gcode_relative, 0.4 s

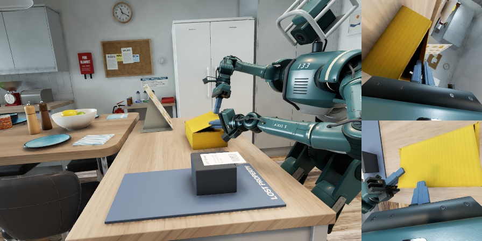R 457 -47 141, 31 33 -89, 17 -94 -29, 0. L 494 37 102, 56 -81 -19, 30 -1 95, 5. Base. Camera 657 887 328, -3 -97 -23, -100 5 -6

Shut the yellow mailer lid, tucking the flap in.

T1 G91 G1 X16.3 Y-6.1 Z-19.2
T2 G91 G1 X0.3 Y0.0 Z0.4 A0.1 B-0.2 C0.0 S21.7
